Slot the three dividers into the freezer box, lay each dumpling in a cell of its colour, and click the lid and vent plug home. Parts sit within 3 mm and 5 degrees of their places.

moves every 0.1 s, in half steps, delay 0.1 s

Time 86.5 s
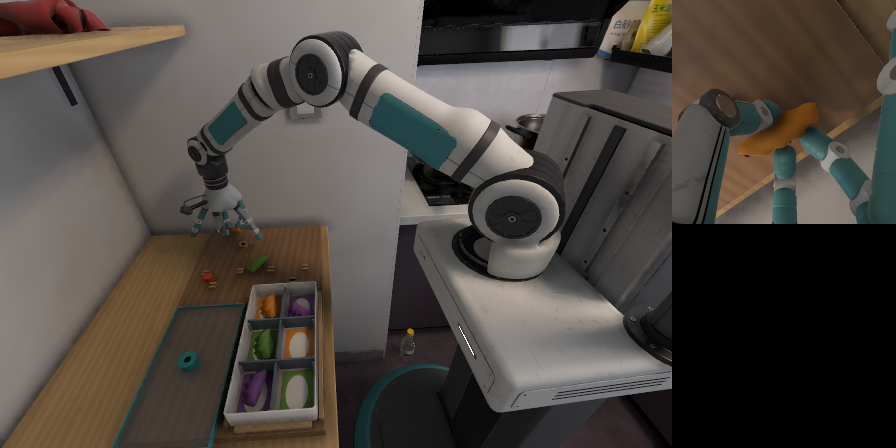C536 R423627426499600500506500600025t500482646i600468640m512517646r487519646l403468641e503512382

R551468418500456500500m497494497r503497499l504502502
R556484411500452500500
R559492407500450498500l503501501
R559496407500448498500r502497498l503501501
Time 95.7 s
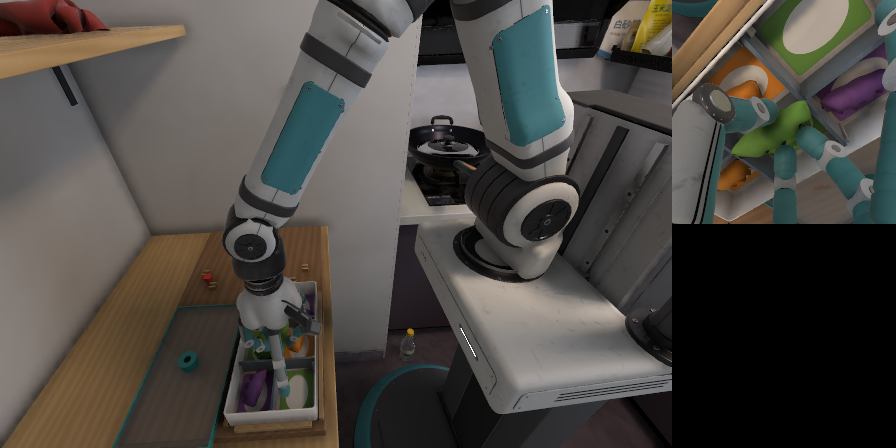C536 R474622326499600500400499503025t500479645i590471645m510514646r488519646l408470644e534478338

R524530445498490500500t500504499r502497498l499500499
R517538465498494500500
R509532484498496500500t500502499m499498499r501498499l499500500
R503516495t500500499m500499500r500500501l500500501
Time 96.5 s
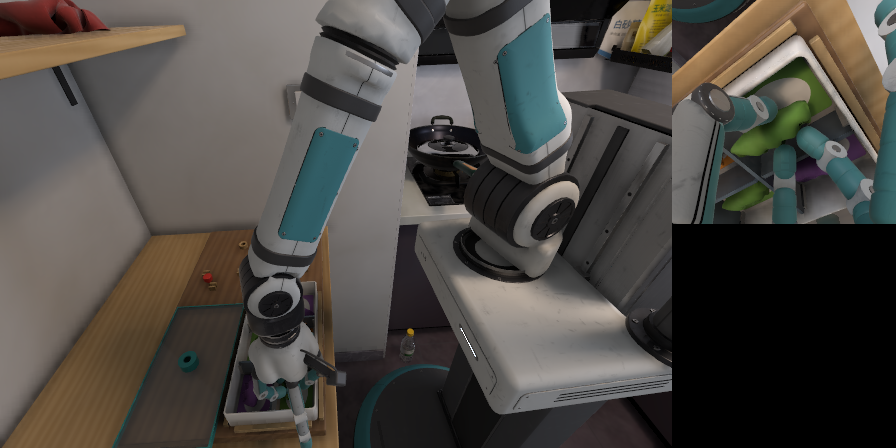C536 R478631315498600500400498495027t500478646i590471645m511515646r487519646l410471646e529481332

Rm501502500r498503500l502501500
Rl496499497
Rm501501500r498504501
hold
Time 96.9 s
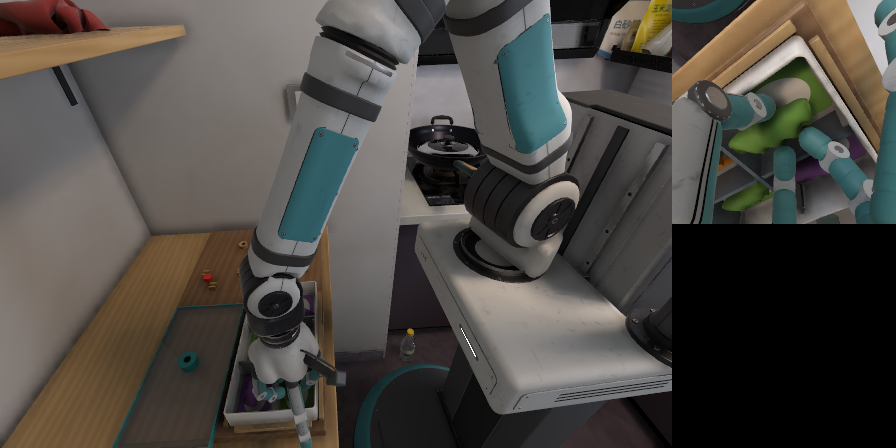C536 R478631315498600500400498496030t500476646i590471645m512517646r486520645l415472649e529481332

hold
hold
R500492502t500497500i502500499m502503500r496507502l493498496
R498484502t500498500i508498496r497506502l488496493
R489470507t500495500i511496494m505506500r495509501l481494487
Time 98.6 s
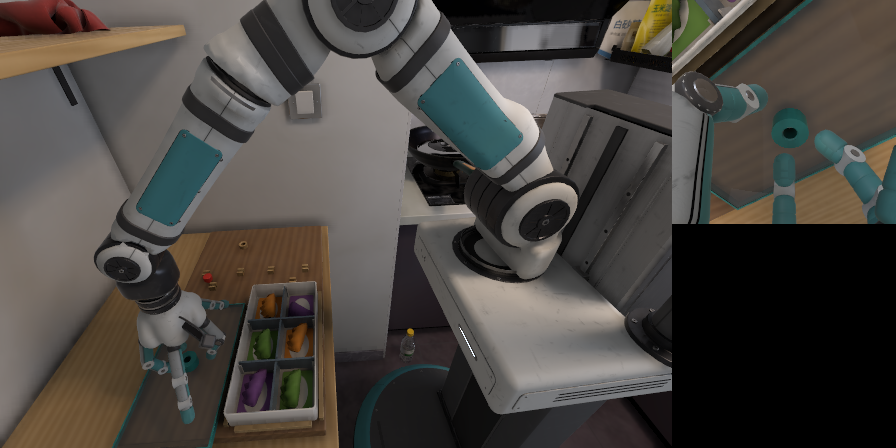C536 R429627328500600500400500496049t500468647i613463629m519526647r481527647l394465635e505498338

hold
R502496502500500500500
hold
hold
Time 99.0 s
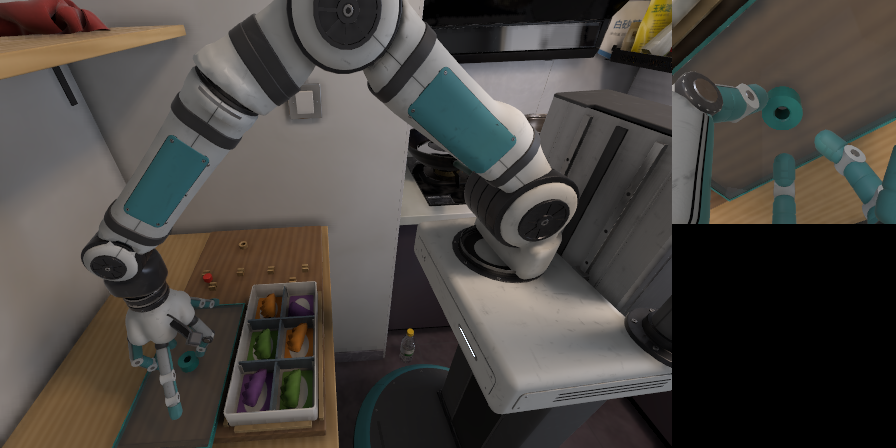C536 R426627329500600500400500496049t500468647i613463629m519526647r481527647l394465635e504499338

hold
hold
hold
R503500503
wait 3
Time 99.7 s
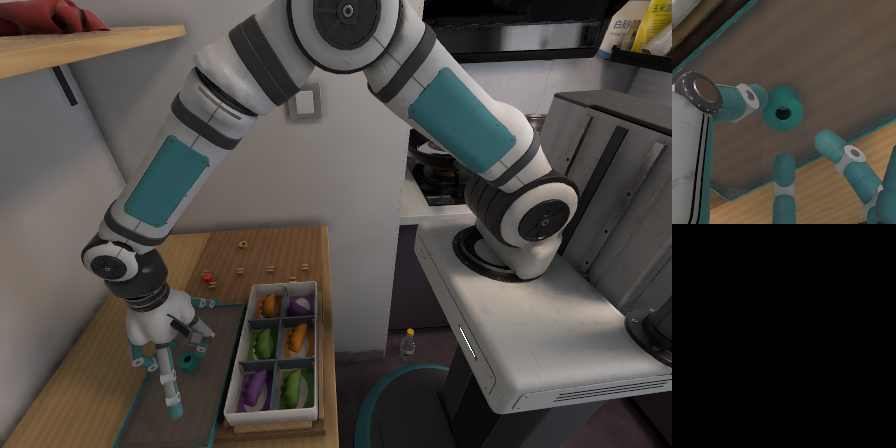C536 R426627329500600500400500496049t500468647i613463629m519526647r481527647l394465635e504499338

R502512502
R504528501t500502500m499499500r501498500l493498494
R504534501498498500500t500506500m497496500r503495500
R502530502
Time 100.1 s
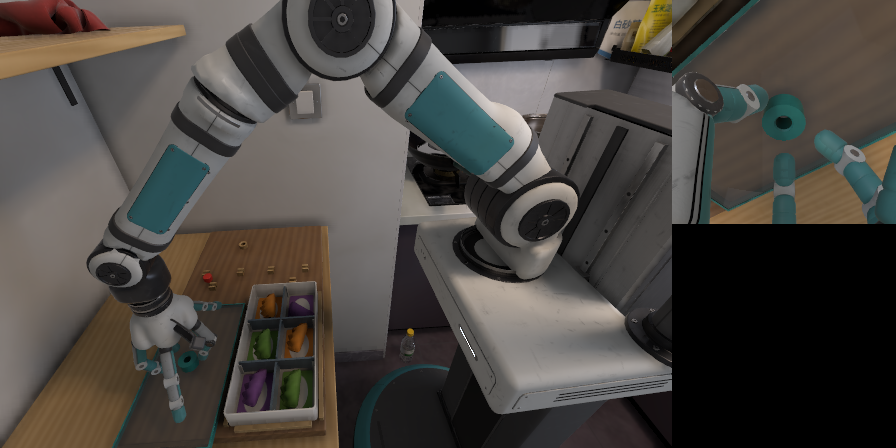C536 R427632329500600500400500496045t500470647i613463629m518525647r482525647l390464632e502501338

R503516503t500506500m497496500r503495500
R500504502500500502500t500506500m497496500r504495500
Rt500506500m497496500r504495500
Rt500501500m497496500r504495500
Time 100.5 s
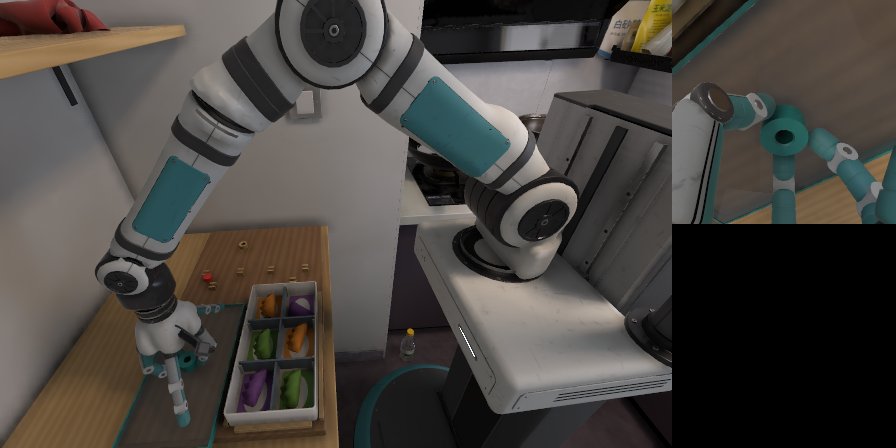C536 R427634329500600500400500495034t500477647i613463629m515521647r485520647l387463629e501502338

Rm497496499r501499499
Rt500510495i499500501m495494496r505492495
Rt500528483i497501503m487483487r514481486l503501502
Rt500538471i494502505m481474478r521472477l506502505
Rt500532477i494502505m483477482r518476481l506502505
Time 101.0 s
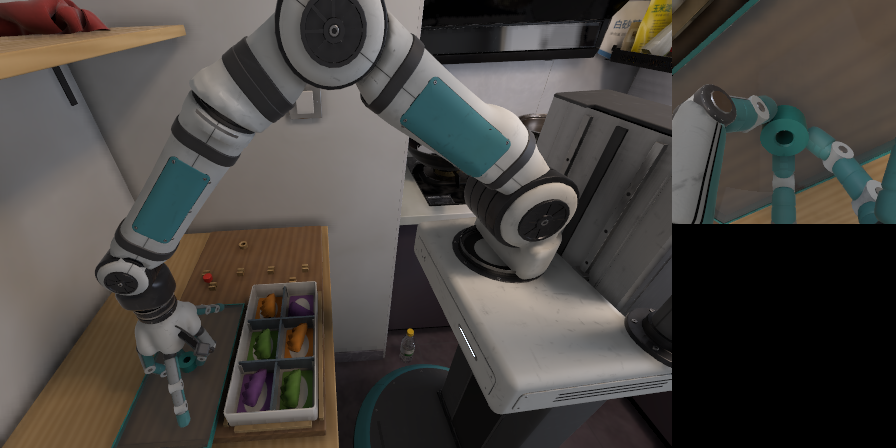C536 R427635329500600500400500495028t500480646i611464631m514518646r487518646l390464631e501502338

Rt500530479i494502505m484478483r517477482l506502505
R502492502i494502505m483477483r518476482l506502505
R502474502t500531478i494502504m483476482r518476481l506502504
R503452503i494502504m482476481r519475480l506502504
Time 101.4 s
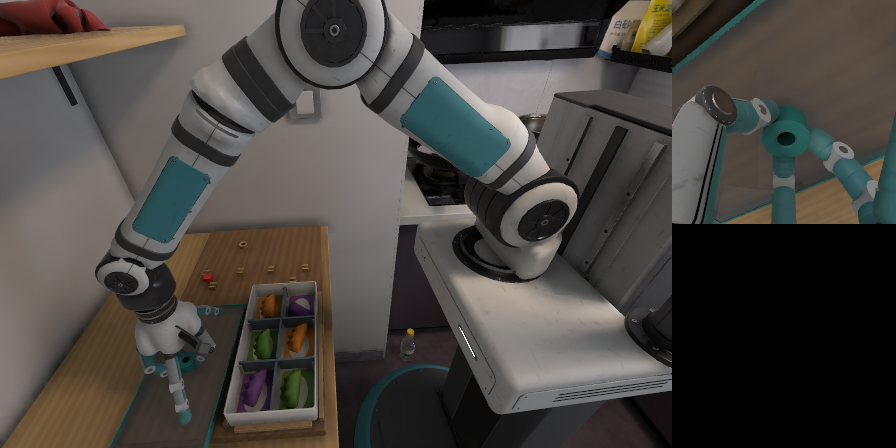C536 R427634329500600500400500495027t500480646i604466636m514518646r487518646l396466636e501502338

R512432506t500532477i494502504m482475481l506502504
R528424508t500534474i494502504m481474478r520473477l507502504
R558440513t500537470i493502504m479471475r522471474l507502504
R586466519t500538468i494502504m478470473r523469472l505502503
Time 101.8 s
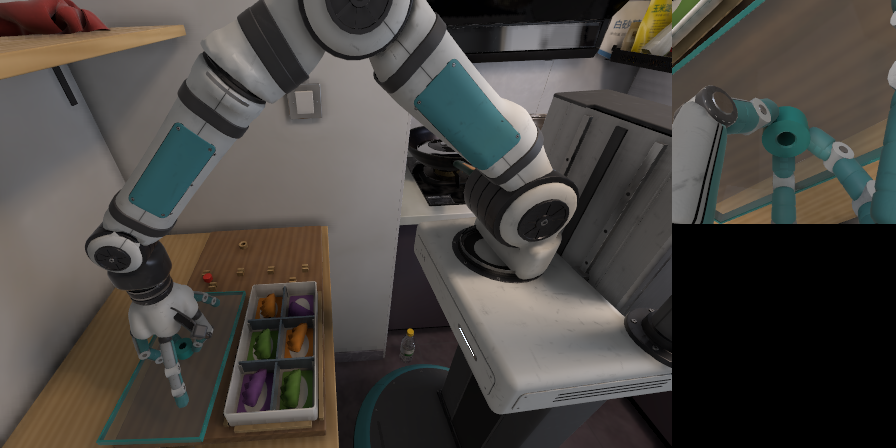C536 R430620330499600500400499495027t500480646i596469642m513518646r487518646l405469642e512491340

R603490521i495502503l504502502
R608504522
R610510524i499501500l502501501
R606510523
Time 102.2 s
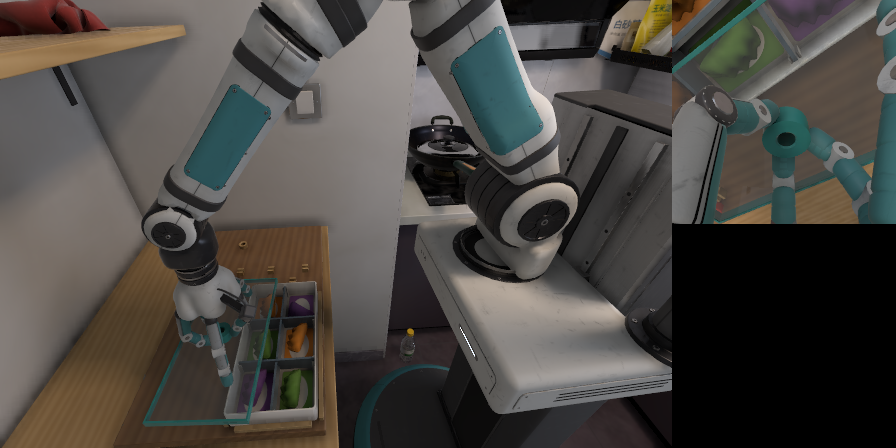C536 R452619334499600500400499495027t500481645i590471645m513519646r487517646l410471645e525482342

R588508519i499500500r524470472l501500500
R567506515
R537502510
hold
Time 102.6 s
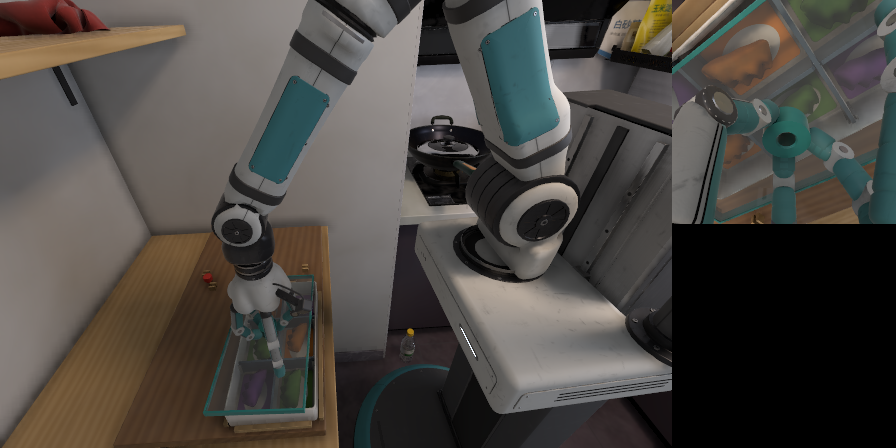C536 R469621338499600500400499495027t500481645i590471645m514518646r487518646l411471645e533478343

hold
hold
R505504503500494500500
R509508504500492502500
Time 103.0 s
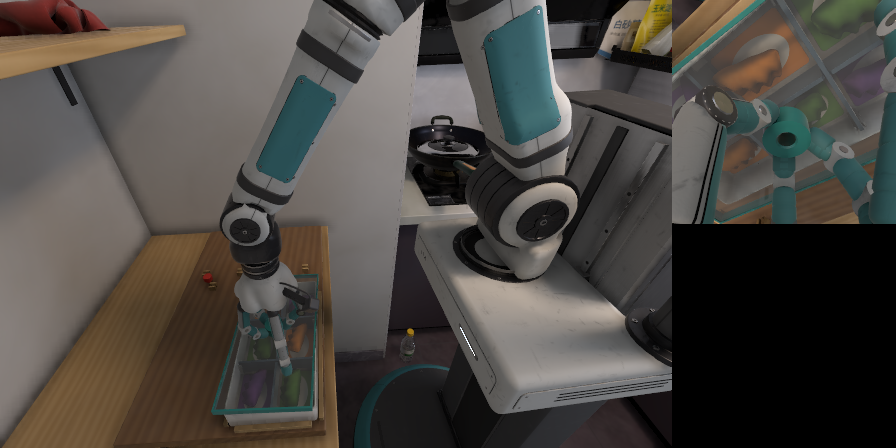C536 R469621338500600500400500495027t500481645i590471645m514518646r487518646l411471645e532478343

R507510503500494502500t500537469m477470472
R502510502
R502510502
R502510502
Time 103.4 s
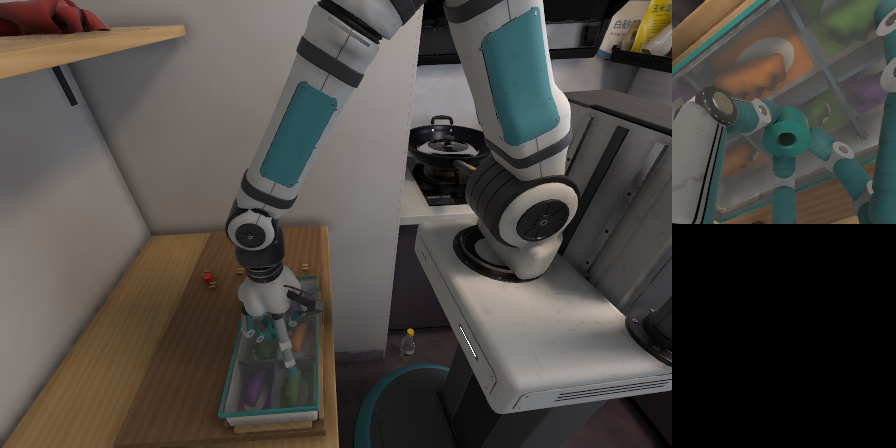C536 R470624338499600500400499491027t500481645i590471645m513519646r487518646l411471645e531479343

R502510502
R502510502
R502510502
R502514502
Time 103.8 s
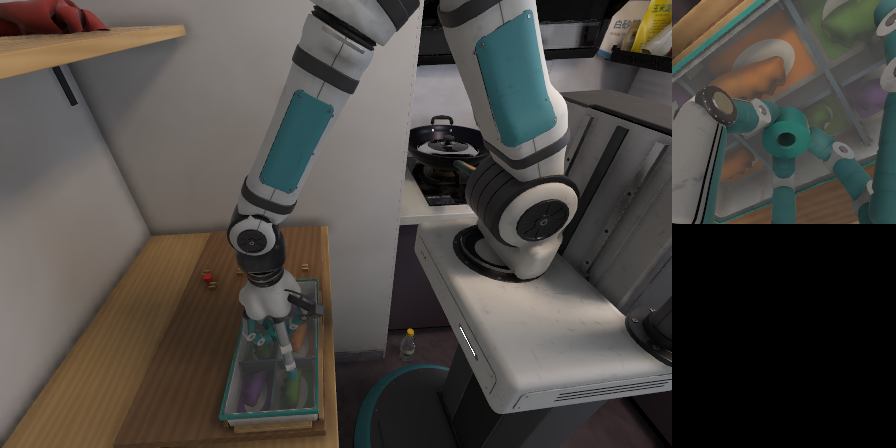C536 R470626338498600500400498491027t500481645i590471645m513518646r487517646l411471645e529480343

R502520502500500500500
R502524502t500538468m478470473r523469472
hold
hold
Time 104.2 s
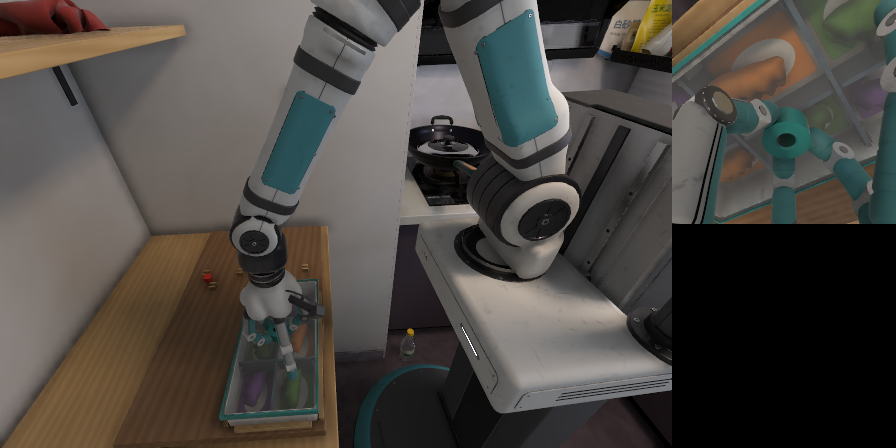C536 R470626339498600500400498491027t500481645i590471645m513519646r487518646l411471645e529480343

R502516502
R502508502
R502502502
R502496502t500530478m483476482r518475481
